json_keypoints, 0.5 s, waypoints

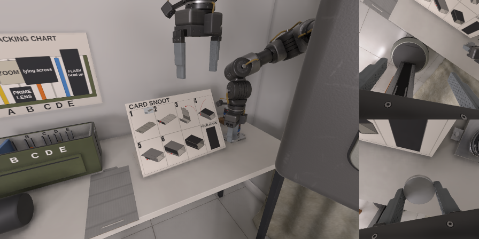R 410 -323 102, 0 0 -100, 15 -99 0, 52. L 384 -50 424, 0 0 -100, 0 -100 0, 110. Base. Camera 112 277 492, 65 -62 -43, -70 -72 -3
{"right": {"points": [409.6, -323.1, 221.8, 404.6, -287.1, 102.0, 415.7, -358.1, 101.7]}, "left": {"points": [384.5, -50.4, 544.4, 384.4, -115.2, 424.3, 384.3, 14.8, 424.5]}, "base": [0.0, 0.0, 0.000]}

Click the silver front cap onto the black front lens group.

{"right": {"points": [456.7, -436.8, 254.7, 452.5, -406.0, 134.7, 462.0, -467.2, 134.6]}, "left": {"points": [384.6, -49.5, 544.4, 384.6, -114.4, 424.3, 384.5, 15.6, 424.5]}, "base": [-0.1, 0.0, 0.000]}
